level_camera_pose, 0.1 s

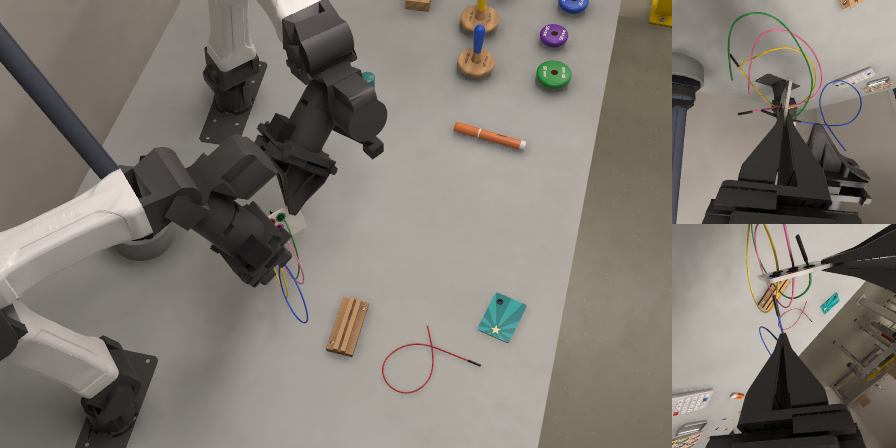R -126 1082 710, 51 86 3, 70 -43 57, 1. L -100 1098 792, -51 68 -53, 48 -29 -83, 2. Camera 1278, -3 82 57, 100 4 0
R468771427551586503570457557001 L475774448449568447548471417002

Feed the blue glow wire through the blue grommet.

R469770428551586503570457557000 L475774448449568447548471417000
